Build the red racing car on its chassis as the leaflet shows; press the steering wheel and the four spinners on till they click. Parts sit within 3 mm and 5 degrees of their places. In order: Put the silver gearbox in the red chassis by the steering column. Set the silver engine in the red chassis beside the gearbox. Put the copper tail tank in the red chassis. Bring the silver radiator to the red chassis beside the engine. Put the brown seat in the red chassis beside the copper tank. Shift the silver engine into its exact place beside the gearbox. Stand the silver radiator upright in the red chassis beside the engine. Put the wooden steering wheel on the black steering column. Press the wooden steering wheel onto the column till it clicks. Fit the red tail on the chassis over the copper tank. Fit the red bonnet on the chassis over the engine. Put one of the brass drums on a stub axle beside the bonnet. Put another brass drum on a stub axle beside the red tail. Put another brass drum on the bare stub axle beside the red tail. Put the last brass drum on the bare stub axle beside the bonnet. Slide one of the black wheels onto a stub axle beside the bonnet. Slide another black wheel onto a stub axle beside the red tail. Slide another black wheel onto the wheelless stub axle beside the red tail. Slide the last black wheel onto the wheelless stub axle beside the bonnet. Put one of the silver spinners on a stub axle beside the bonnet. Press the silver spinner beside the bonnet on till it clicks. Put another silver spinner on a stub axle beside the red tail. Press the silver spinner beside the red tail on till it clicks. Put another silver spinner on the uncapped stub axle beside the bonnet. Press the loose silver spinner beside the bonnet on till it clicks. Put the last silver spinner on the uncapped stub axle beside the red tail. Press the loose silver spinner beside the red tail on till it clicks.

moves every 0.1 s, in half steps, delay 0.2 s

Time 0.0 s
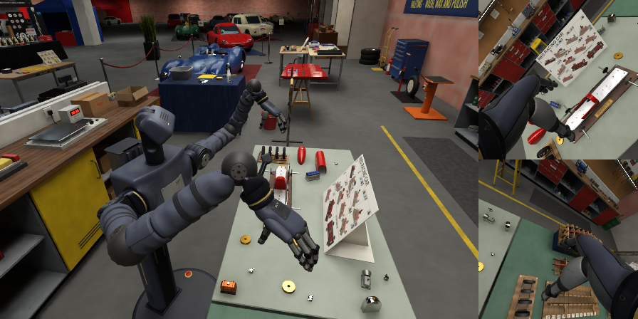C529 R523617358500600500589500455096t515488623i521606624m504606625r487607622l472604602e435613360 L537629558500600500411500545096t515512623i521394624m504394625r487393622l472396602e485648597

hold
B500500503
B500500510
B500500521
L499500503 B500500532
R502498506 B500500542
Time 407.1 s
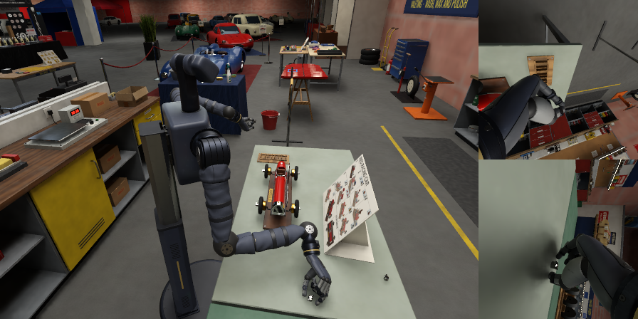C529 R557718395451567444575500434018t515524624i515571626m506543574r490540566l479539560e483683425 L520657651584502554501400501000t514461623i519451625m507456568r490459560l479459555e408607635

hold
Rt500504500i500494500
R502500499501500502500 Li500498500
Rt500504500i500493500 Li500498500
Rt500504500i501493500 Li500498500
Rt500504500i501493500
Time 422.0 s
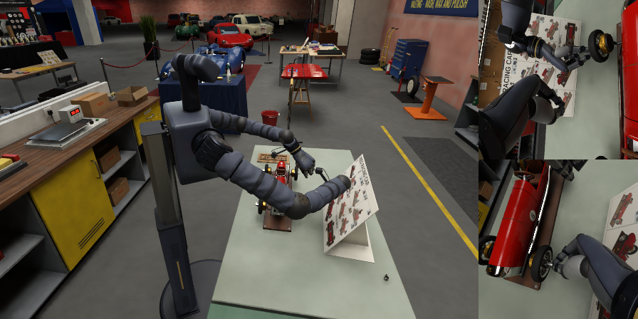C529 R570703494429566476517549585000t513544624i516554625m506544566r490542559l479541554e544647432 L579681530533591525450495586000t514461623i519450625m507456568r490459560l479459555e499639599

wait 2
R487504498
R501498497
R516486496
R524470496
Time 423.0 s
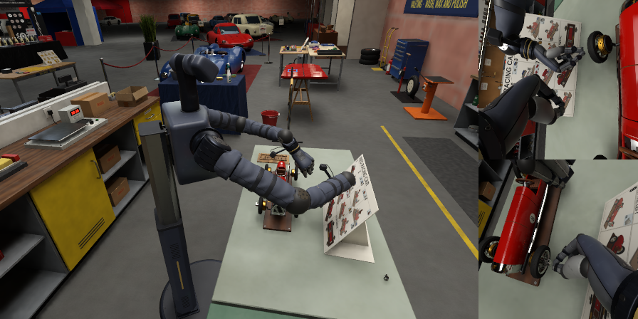C529 R574695493428565475516550585000t514544624i517554626m506544567r490542559l479541554e546643434 L578681530533591525450495586000t514461623i519450625m507456568r490459560l479459555e498639599

R498498501m500500497r500501498l500501498
Rm500501498
Rt502508497i501492497m500501498r499501498l500501498
Rt501504499i500496499m500501500r500500499l501500500
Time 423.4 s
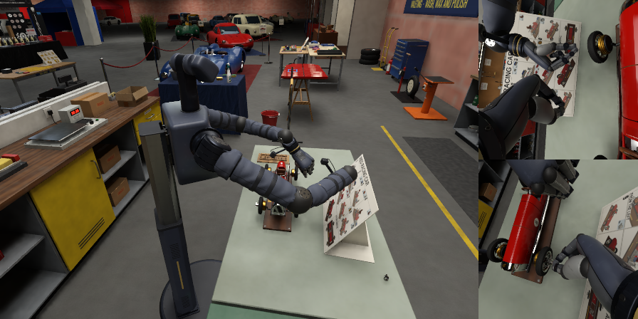C529 R574691493429565475516550585000t514544624i517553626m506544565r490542558l478541552e546642433 L578680530533591525450495586000t514461623i519450625m507456568r490459560l479459555e499639599

R501484497502500495500t501503499i500496499m500499502r500499501l501499501 L498488501
R504456494505502485500i501496499m500499503r500499503l501499503 L498470501
R509428488508502476500t501504498m500499503r500499503e497468444 L500448500
R512408485512502464500t501504498m500500502 L499434498
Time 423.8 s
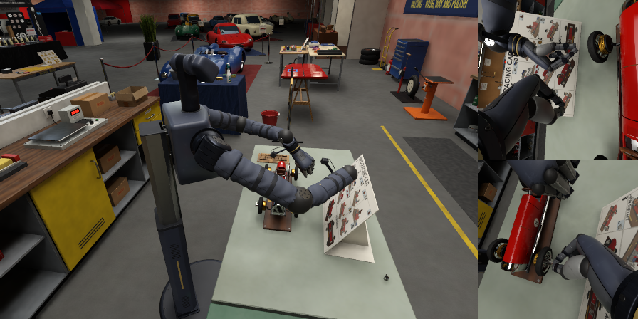C529 R574690493429566475516549586000t514543624i516554626m506545564r490543557l479541551e546642432 L578680530533591525450495586000t514461623i519450625m507456568r490459560l479459555e499639599

R511398483515502454500m500500502l500499501 L499442498
R508398482517502452500r500500501 L497472499
R507400485517504452500i500497499 L498494501
R507400485517504452500t501504499
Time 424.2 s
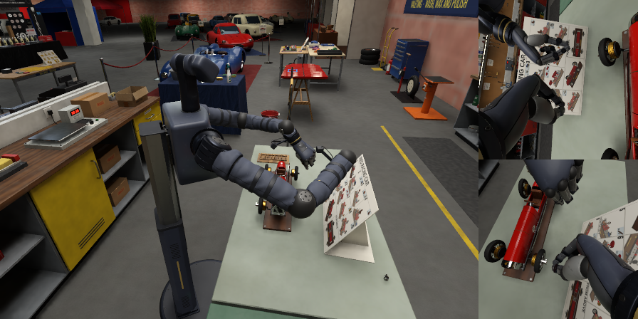C529 R577672490450585483529535589000t514542624i517553626m506544567r490542560l479541554e545634418 L578667530533591525450495586000t514461623i519450625m507456568r490459560l479459555e501633600

R509396484515502452500
R511390483514502455500
R508414487511502466500
R504460494
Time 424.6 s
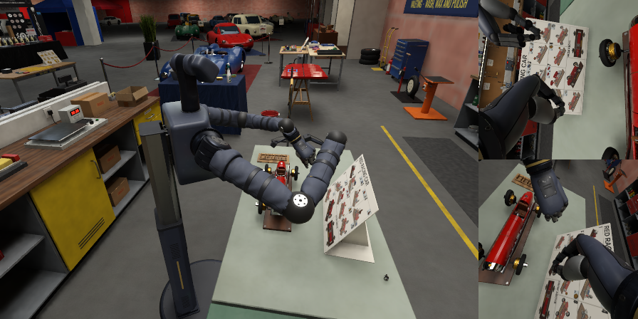C529 R581650487485599495540511591000t514542624i517554626m506544568r490542560l479540554e539626405 L578667530533591525450495586000t514461623i519450625m507456568r490459560l479459555e501633600

R502492499
Rt501503499
R500502500500500500500
Ri501497499 Lt500496499
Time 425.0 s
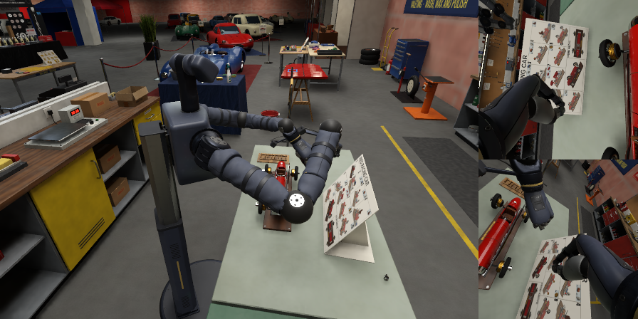C529 R582638486500600500542500591000t514542624i517554626m506544568r490542560l479540554e538623401 L578667530533591525450495586000t514461623i519450625m507456568r490459560l479459555e501633600

Rt501503498 Li499499500
R500500500
hold
R501508502e499500498 L500506500e501500502
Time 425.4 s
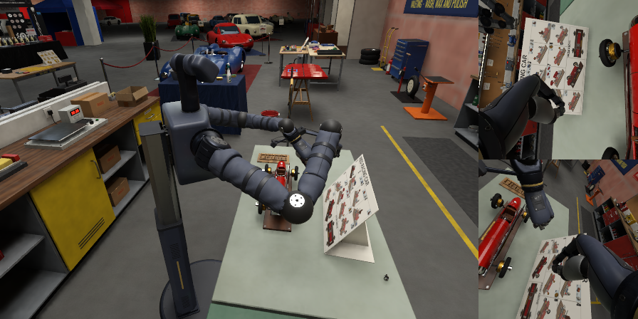C529 R582638485500600500542500591000t514542624i517554626m506544568r490542560l479540554e537623401 L578667530533591525450495586000t514461623i519450625m507456568r490459560l479459555e501633600

R500518500e499512498 L500518500i500498500e501512502
R499528498e500528500 L500530500e501528502
R500540500e500540500 L500540500e500540500
R501550502e497544499 L500548500e498546501
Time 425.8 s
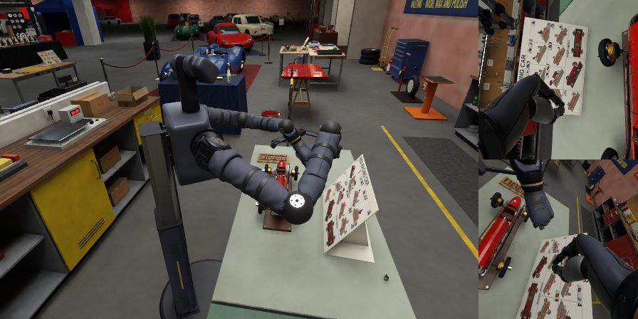C529 R583640486500600500542500591000t514542623i517553626m506544568r490542560l479540554e537624400 L578669530533591525450495586000t513461623i518451625m507456568r490459560l479459555e501634600

R501552502e497544499 L500550500e498546501
R498544501e499542498 L500544500e498542501
R497538499e500540500 L500540500e500540500
R499538498e500540500 L498538501t501497499e500540500
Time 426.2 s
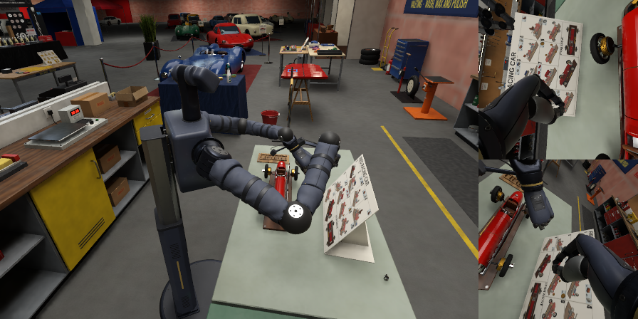C529 R583651486500600500542500591000t514542623i517553626m506544568r490542560l479540554e537633400 L578679530533591525450495586000t513461623i518451625m507456568r490459560l479459555e501643600

R500540500e500540500 L498540501e498540501
R501538502e500538500 L500538500e500538500
R501538502e500538500 L500538500e500538500
R500536500e500538500 L500534500e500538500
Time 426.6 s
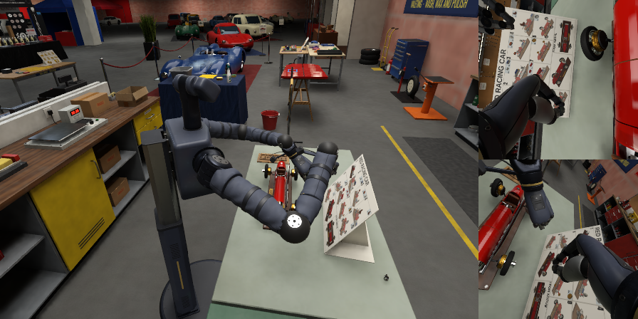C529 R582661486500600500542500591000t514542623i517553626m506544568r490542560l479540554e537644400 L578689530533591525450495586000t514461623i518451625m507456568r490459560l479459555e501655600

R498534501e500538500 L500534500e500538500
R498538501e500538500 L500538500e500538500
R500538500e500538500 L500540500e501538502
R500540500e500540500 L500540500e501540502
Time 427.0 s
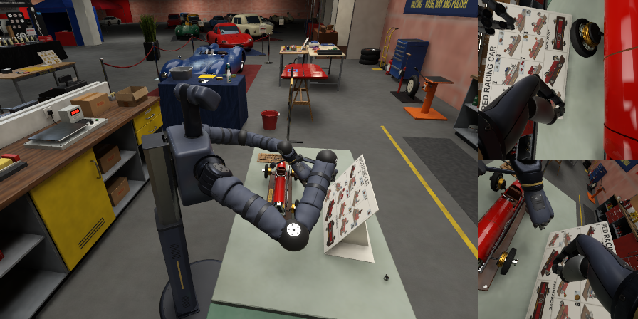C529 R582668486500600500542500591000t514542623i517553626m506544568r490542560l479540554e537651400 L578696530533591525450495586000t514461623i518451625m507456568r490459560l479459555e501661600

R500540500e500542500 L500540500e501542502
R500532500e503542501 L500532500e501538502
R499520498e503530503 L498520501e501528502
R498508501t501504499 L498508501
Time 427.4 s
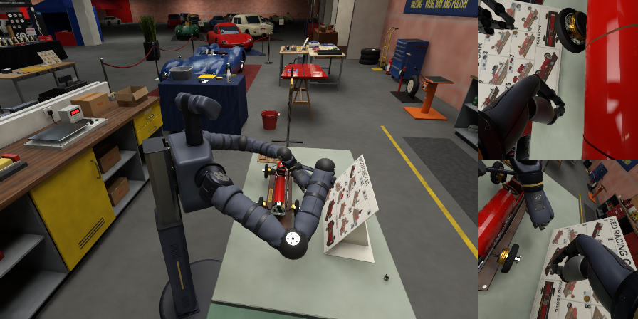C529 R582677486500600500542500591000t514542623i517553626m506544568r490542560l479540554e537660400 L578705530533591525450495586000t514461623i518451625m507456568r490459560l479459555e501670600

R498502501
Ri500497499
L500502500
hold
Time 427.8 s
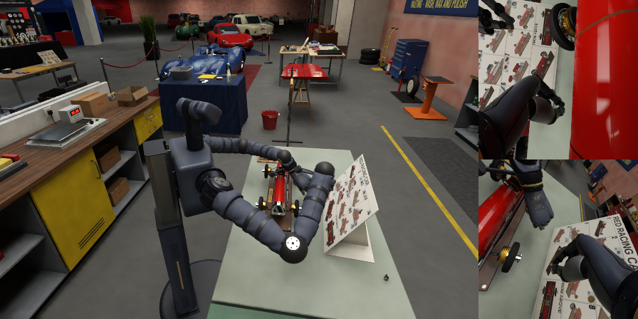C529 R582679486500600500542500591000t514542623i517553626m506544568r490542560l479540554e537663401 L578708530533591525450495586000t514461623i518451625m507456568r490459560l479459555e501673600

R502498499
R504476492501502502500t501499500i500502500m500500501r500499501l500500501
R509448484501506502500t500488501i499511501m500499504r500499503l501499502
R517422475501510504500t500481500i498517500m500500505r500499505l501498503
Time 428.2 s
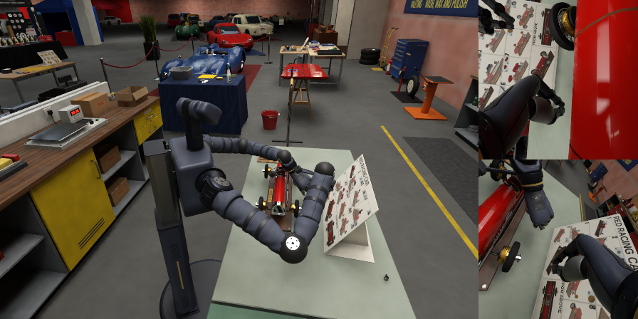C529 R583679485500600500542500591000t514542623i517553626m506544568r490542560l479540554e537663401 L578708530533591525450495586000t514461623i518451625m507456568r490459560l479459555e501673600

R521406469502514506500t500482500i498516500m500500505r500499505l501499503
R526400461504518505500t500490500m500500502r500500502l500500502 Li500498500
R533404450504518505500m500500502r500500501
R542418434504520505500m500500501l500500501
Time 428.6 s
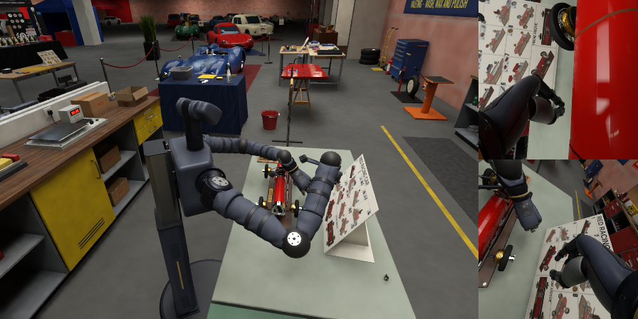C529 R586664480497600502548500588014t515526624i516568626m506544573r490540565l479538557e540658402 L578708530533591525450495586000t514461623i518451625m507456568r490459560l479459555e501673600

R550436420505522507500l500500501
R557454409505522507500
R561472404504522505500t500501500l500501501 Li500497500
R562486401504524505500
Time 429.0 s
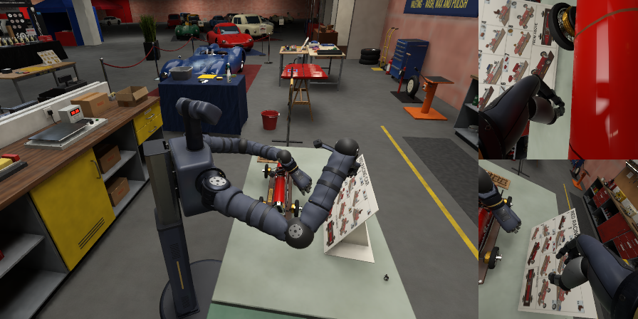C529 R595645466493600506561499579020t515523624i515572626m506544574r490540566l479538559e542650404 L578708530533591525450495586000t514461623i518451625m507456568r490459560l479459555e501673600

R562496399505526507500e495480493 Le500500500
R562510401506524506500e494482494 Li500498500
R562520401506524504500
R560538406505526502500
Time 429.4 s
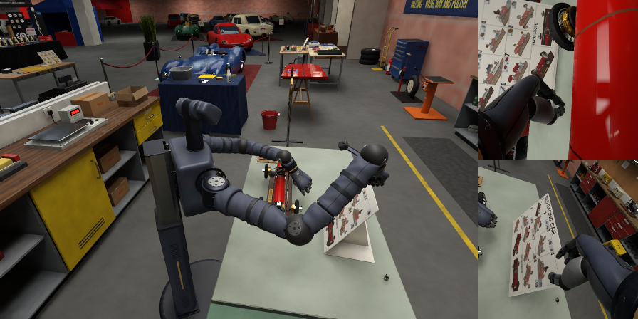C529 R608641445489599512574500567019t515523624i515572626m506544574r490540566l479539560e541646403 L578708530533591525450495586000t514461623i518450625m507456568r490459560l479459555e501673600

R556556414505526502500 Li500498500
R549574423506524504500 Li500498500
R540588435505524502500 Li500498500
R530602449505524502500 Li500498500
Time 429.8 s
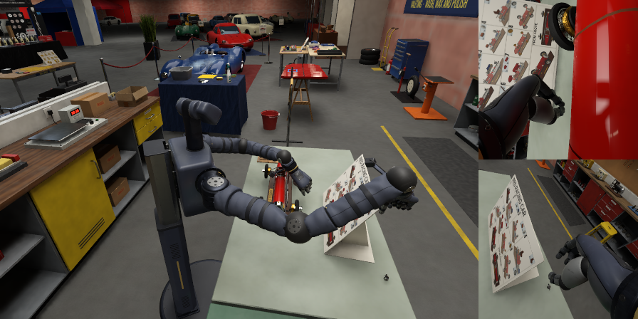C529 R621649424488597520586500552019t515524624i515572626m506544574r490540566l479539560e541644403 L578708530533591525450495586000t514461623i518450625m507456568r490459560l479459555e501673600

R524610460507522502500 Li500498500
R519612465506520500500 Li500498500
R515614471504520501500 Li500498500
R511612477505518502500e480540486 Li500498500
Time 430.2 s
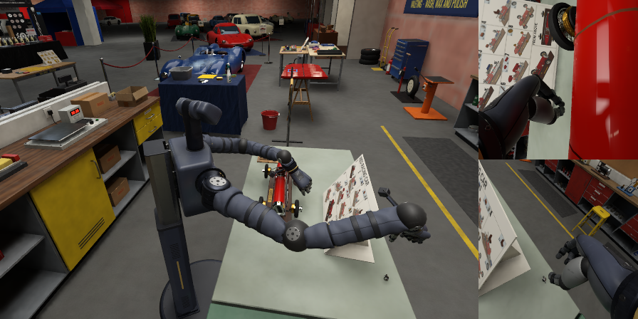C529 R628670413489596527593500536019t515524624i515572626m506544574r490540566l479539560e539652400 L578708530533591525450495586000t514461623i518450625m507456568r490459560l479459555e501673600

R511606483504516501500 Li500498500
R508590493504512501500 Li500498500
R503572503503508501500 Li500498500
R500542506 Li500498500
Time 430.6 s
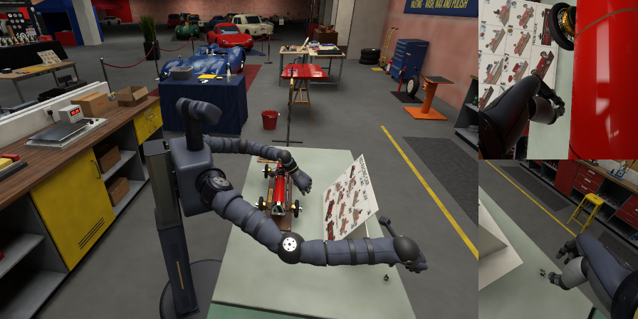C529 R632695407492594532597500523019t515524624i515572626m506544574r490540566l479539560e535661398 L578708530533591525450495586000t514461623i519450625m507456568r490459560l479459555e501673600

Li500498500
Li500498500
Li500498500
Li500498500
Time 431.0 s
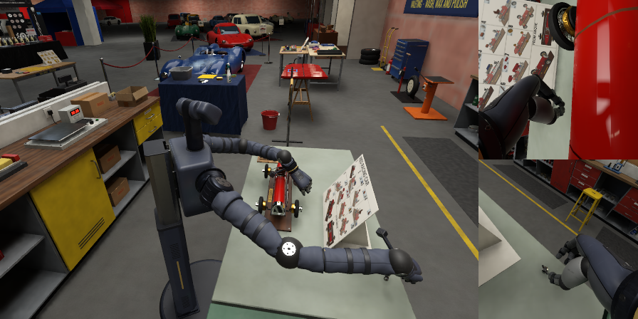C529 R632705408493594534598500520019t515524624i515572626m506544574r490540566l479539560e534666398 L578708530533591525450495586000t514461623i519450625m507456568r490459560l479459555e501673600

Li500498500
R497510503 Li500498500
R495530510501502497500 Li500498500
R495542515 Li500498500
R495542517 Li500498500
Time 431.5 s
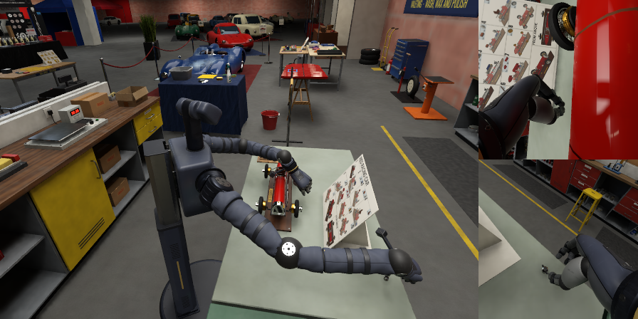C529 R632706408493594533598501519019t515524624i515572626m506544574r490540566l479539560e534666397 L578708530533591525450495586000t514461623i519450625m507456568r490459560l479459555e501673600

R497538516 Li500498500
R498530511 Li500498500
R498520507 Li500498500
Li500498500
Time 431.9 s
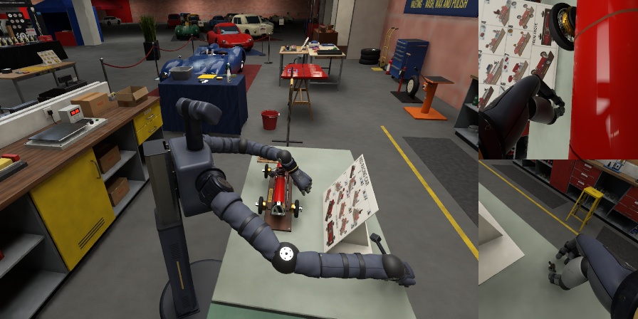C529 R631715412494594534598499519019t515524624i515572626m506544574r490540566l479539560e532670397 L578708530533591525450495586000t514461623i519450625m507456568r490459560l479459555e501673600

R498502501 Li500498500
Li500498500
Li500498500
Rt500504500i500495500 Li500498500
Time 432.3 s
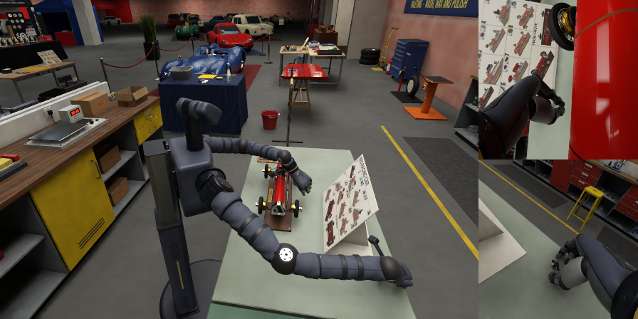C529 R631718413494594534598499519019t515524624i515572626m506544574r490540566l479539560e531671397 L578708530533591525450495586000t514461623i519450625m507456568r490459560l479459555e501673600

Li500498500
Ri500494500 Li500498500
Rt500503500i500494500 Li500498500
Rt500503500i500494500 Li500498500
Rt500503500i500493499
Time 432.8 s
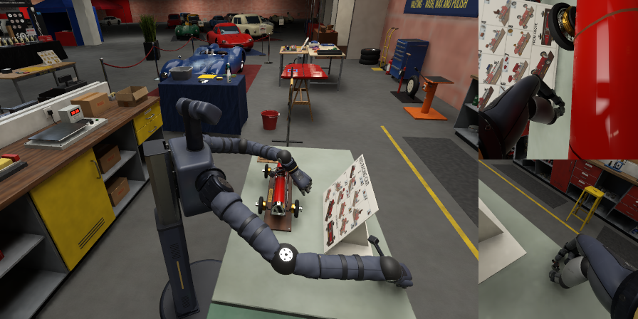C529 R631718412494594534598499519013t515527624i515567626m506544574r490540566l479539560e531671397 L578708530533591525450495586000t514461623i519450625m507456568r490459560l479459555e501673600

Rt500504500i501493499
Ri501494500
Rt500501500i501497500
Rt500503499i500496498m500500499l500500499
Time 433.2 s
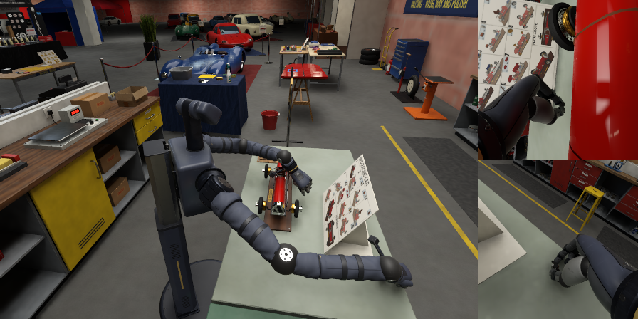C529 R631718412494594534598499519006t515530624i516559626m506544574r490540566l479539560e531671397 L578708530533591525450495586000t514461623i519450625m507456568r490459560l479459555e501673600

Rt501507498i501493497m500500497r500500497l500500497
Rt500505498i500497498
Rt500505499i500497499m500500497r500500497
Rm500500497r500500497l501501498
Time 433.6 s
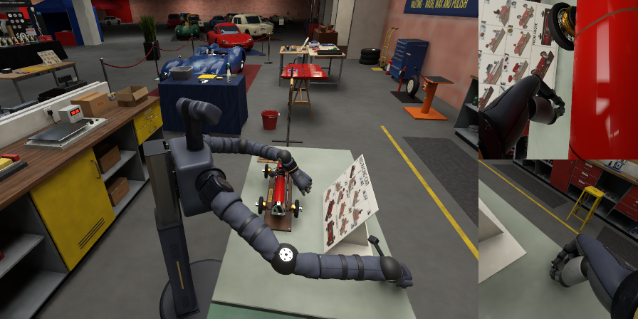C529 R631718412494594534598499519005t515531624i516558625m506544573r490540564l478539558e531671397 L578708530533591525450495586000t514461623i519450625m507456568r490459560l479459555e501673600

Ri501495499m500500497r500501498 Lt501496499
hold
hold
R500480500 L489484498501512496500t501498499i500498500m500500501l500500501
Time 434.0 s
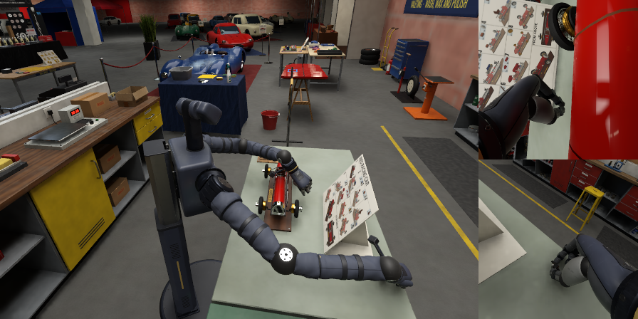C529 R631718412494594534598499519005t515531624i516558625m506544569r490541561l479540556e531671397 L578708530533591525450495586000t514461623i519450625m507456568r490459560l479459555e501673600

R501458502 L477468495500526489500t500505500i499491501m500500503r500500502l500500502
R499434503503498497500 L469456496501538485500t500514500i498482502m500500505r500501505l500501504
R498414505507496495500 L467454497500546483500t500516500i498479501m500500505
R498396507511494494500e500464489 L469454496498550482500t500512500i497484499r500501503l501501503
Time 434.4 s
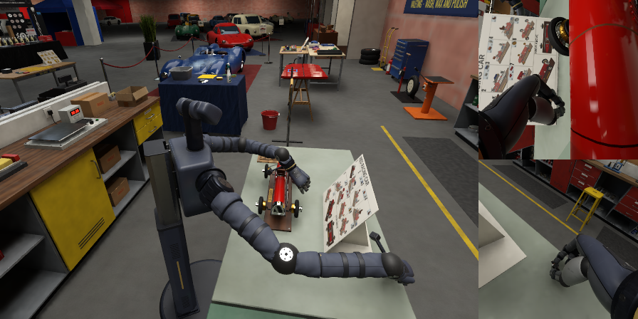C529 R631712413494594534598499519005t515531624i516558625m506544569r490541561l479540555e531670396 L575703529541589520462497592000t514463623i518448626m507456570r490459561l478460556e500672603

R497384510514492491500 L471458496497552480500t500505501i498493499r500500502l500500501
R496380512516490490500 L471460497495552481500t501500500i499499499l500500501
R492380513516488490500 L473460501491552482500
R490380520517484488500 L475462501489552483500t501498500
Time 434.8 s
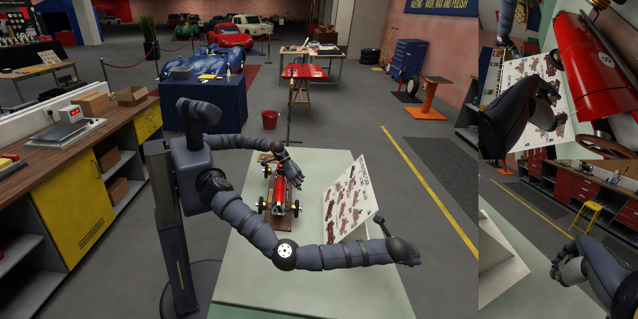C529 R630685415498590544596490524005t515531624i516558625m506544569r490541561l479540555e532661394 L568692527560580496504501600019t514477624i515430626m507456574r490460566l478461559e493670612

R488382526516482486500t502505499i500496499m500500499l500500499 L478464499488552483500i499500500
R483388536514478486500 L478464499486552486500
R476394547514474486500 L478462497486552486500
R471408566512468487500 L479462495485552486500t500499500
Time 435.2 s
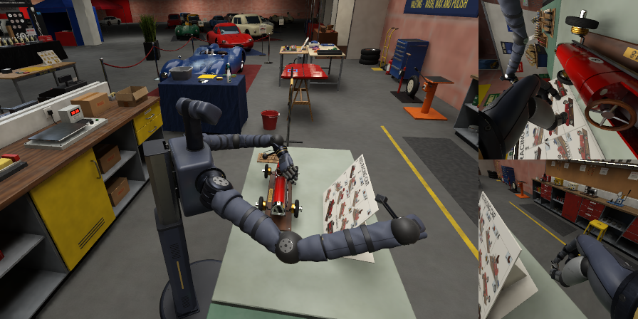C529 R628661420501585553592479533005t515531624i516558626m506544568r490541561l479540555e534657395 L563684526563571469538506592017t515475624i515431626m507456574r490460566l478461560e490672614

R465424581510462486500e520482520 L478460493483552489500
R459450598506458487500 L477458489482552492500
R453474606503456490500 L479460484483550493500
R450496609500456494500 L490476472487540494500
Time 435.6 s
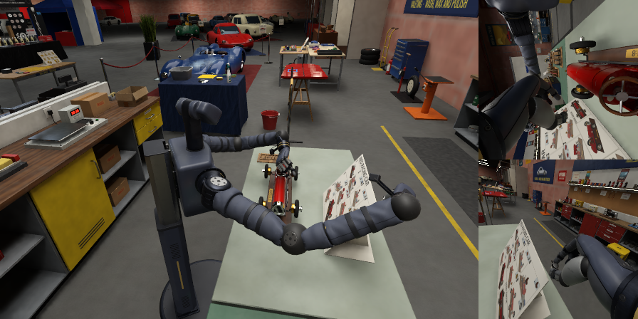C529 R621642436495581559577466554005t516531624i516558626m506544568r490541561l479540555e538652399 L558675524551560438572511569016t515474624i515430626m507456574r490460566l478461560e492675610

R447514606496456495500t500505499i501494499r499500499 L500492464490528497500e531494461
R442528604494456496500t500506498i501493498m500500499r499501498 L502500476496514499500e517494477
R439534603495458498500t500507498i501492497m500500498l500500499
R436540600495458498500t500508498i501492497m500500498r500501498l500501498 L498500501500500500500
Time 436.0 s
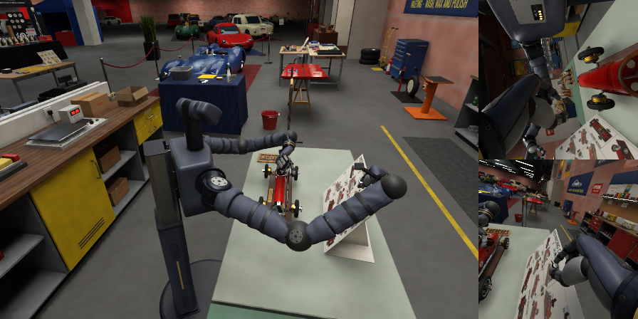C529 R609643459480583553553464577005t516531624i516558626m507544568r490541561l479540555e543656405 L555670517534551421588514546016t515474624i515430626m507456574r490460566l478461560e499675602

R433544596496458499500t500509498m500500498r500501498
R430550589494460502500i501493498m500500498
R427554581496462501500e508532527
R423554576499462503500
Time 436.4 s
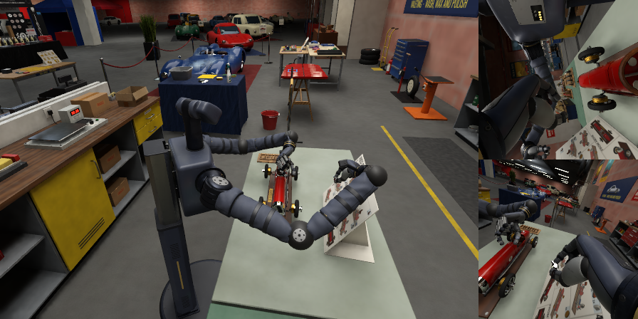C529 R593652481466585540525467591005t515531624i516557625m507544566r490542558l478541553e546662413 L555670517533551421588514546016t515474624i515430626m507456574r490460566l478461560e500675600

R419556571499462504500
R419560565503464509500
R424562555505470515500
R436556540509476518500
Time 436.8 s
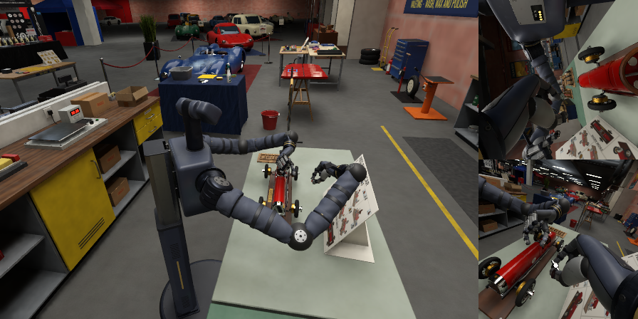C529 R576664497454585528499468595004t515532624i516558626m507544565r490542558l478541553e547671419 L555670517533551421588513546016t515474624i515430626m507456574r490460566l478461560e500675600

R450546526511482519500t501507499
R473526514507490513500t501506499i501493498
Rt501505499i501494499m500500501r500500501l500499501
R500500500m500500502r500499502
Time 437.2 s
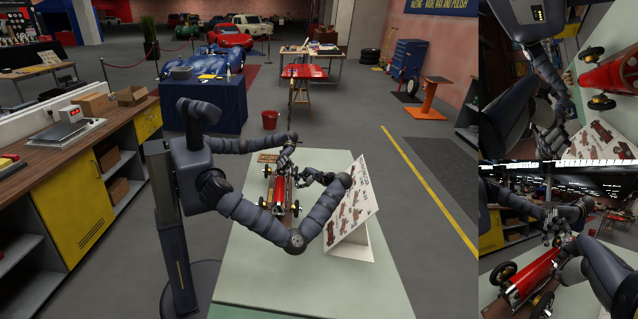C529 R562675505439576524487461591005t515531625i516558626m507544565r490542558l478541553e544682424 L555670517533551421588513546016t515474624i515430626m507456574r490460566l478461560e500675600

Rm500500503l501499502
Ri501494498 L499502498
L506508487
L510516475501500497500
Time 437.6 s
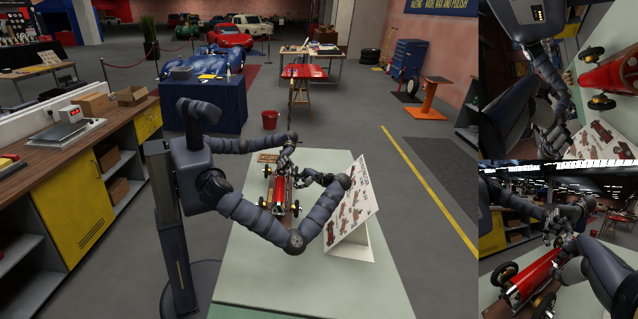C529 R562676505439576524487461591005t516531625i516558626m507544567r490541560l479540554e544683424 L555670517533551421588513546016t515474624i515430626m507456574r490460566l478461560e500675600

L513518470
L511518471
L510516473
L511514477
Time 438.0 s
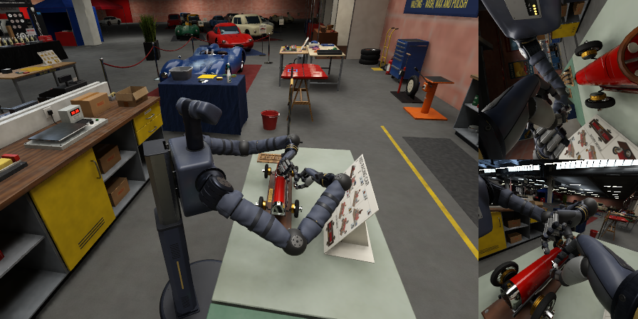C529 R562676505439576524487461591005t516531625i516558626m507544568r490541560l479540555e544683424 L558674511534551421588512546016t515474624i515430626m507456574r490460566l478461560e502676596

L508512482
L504508488
L503506490
L502504493
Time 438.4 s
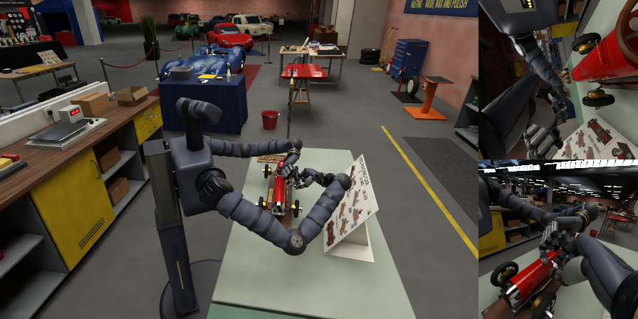C529 R562676505439576524487461591005t516531625i516558626m507544568r490541560l479540555e544683424 L560676507534551421588512546016t515474624i515430626m507456574r490460566l478461560e504677593

L501502496
hold
L500500500
hold
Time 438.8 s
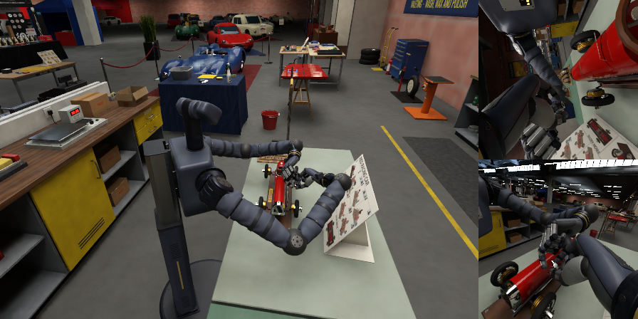C529 R562676505439576524487461591005t516531625i516558626m507544568r490541560l479540555e544683424 L560677506534551421588512546016t515474624i515430626m507456574r490460566l478461560e504677592

Lt500498500i500503500
Lt500497500i500504500
Li500504500
Lt500497500i500504500
Lt500497500i501504500
Li501504500
Lt500497500i501504500
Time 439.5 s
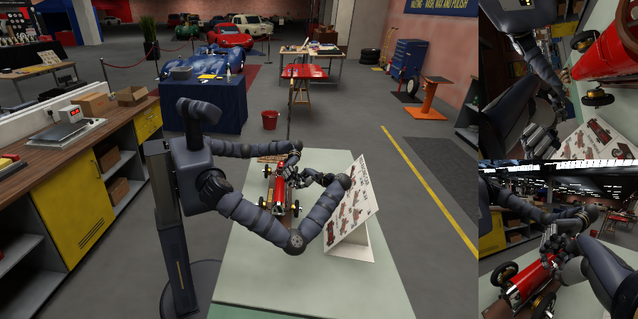C529 R562676505439576524487461591005t516531625i516558626m507544568r490541560l479540555e544683424 L560677506534551421588512546009t515470624i515436626m507456574r490460566l478461560e504677592

Li500504500
Lt500497500i500504500
Lt500497500
Lt500498500i500503499r500500499
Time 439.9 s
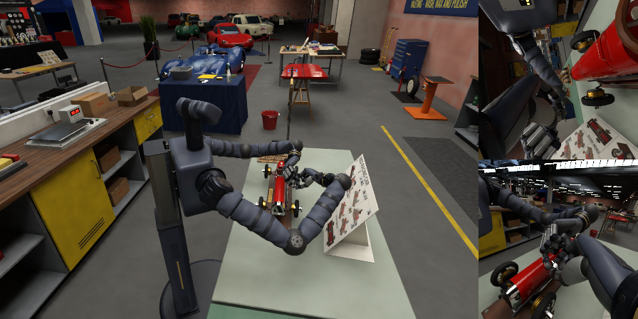C529 R562676505439576524487461591005t516531625i516558626m507544568r490541560l479540555e544683424 L560677506534551421588512546005t515468624i516440626m507456574r490460566l478461560e504677592

Lt500494498i501508497m500500497r500500497l501500498
hold
Lt500493498i501509498m500500497r500500497l501500497
Lm500500497r500500497
Lm500500497l500500498
